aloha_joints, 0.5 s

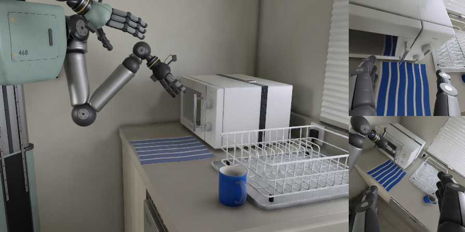R joints 154 32 -138 130 -1 6 -166, 468 51 463, 31 76 -57, 93 -11 35, 126, tips 0 -75 145, 23 74 147, 0 74 147, -23 74 147. L joints 10 -11 41 141 -14 -99 102, 456 458 243, 61 32 -72, 63 -75 20, 126, tips 0 76 145, 23 -74 147, 0 -74 147, -23 -74 147. Torso joints 897. Camera 1093 -802 466, -45 86 -23, 88 47 1
[0.176, -0.199, 0.721, 2.464, -0.251, -1.729, 1.776, 1.00, 0.000, 0.076, 0.145, 0.023, -0.074, 0.147, 0.000, -0.074, 0.147, -0.023, -0.074, 0.147, 2.694, 0.552, -2.417, 2.266, -0.014, 0.113, -2.897, 1.00, 0.000, -0.075, 0.145, 0.023, 0.074, 0.147, 0.000, 0.074, 0.147, -0.023, 0.074, 0.147, 0.897]

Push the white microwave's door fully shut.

done
